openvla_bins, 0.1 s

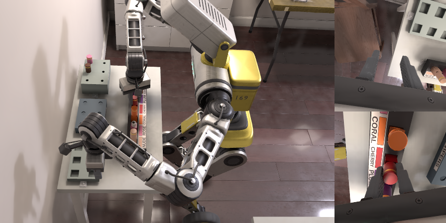R -131 -46 1419, -8 64 76, -91 27 -32, 23. L -208 174 1073, -8 64 76, -3 -77 64, 40. Base. Camera 1153, 8 -64 -76

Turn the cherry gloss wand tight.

128 128 128 128 128 128 93 128 128 128 128 128 128 93 128 128 128
